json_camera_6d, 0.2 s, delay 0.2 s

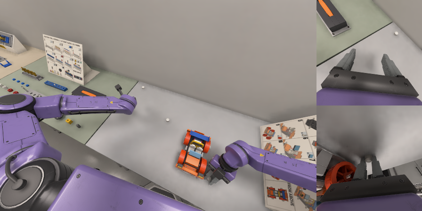R 238 341 560, -31 79 53, 68 58 -46, 19. L -192 -22 732, -25 -9 96, 94 -27 21, 78. Base. Camera 1521, 0 -62 -79
{"right": {"position": [0.238, 0.341, 0.560], "rotation": [0.666, -0.218, 0.713, 0.677, 0.578, -0.455], "gripper": 0.019}, "left": {"position": [-0.192, -0.022, 0.732], "rotation": [-0.244, -0.958, -0.154, 0.938, -0.273, 0.214], "gripper": 0.078}, "base": [0.000, 0.000, 0.000]}

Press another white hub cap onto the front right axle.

{"right": {"position": [0.238, 0.316, 0.528], "rotation": [0.655, -0.234, 0.719, 0.686, 0.583, -0.435], "gripper": 0.000}, "left": {"position": [-0.192, -0.022, 0.732], "rotation": [-0.244, -0.958, -0.154, 0.938, -0.273, 0.214], "gripper": 0.078}, "base": [0.000, 0.000, 0.000]}
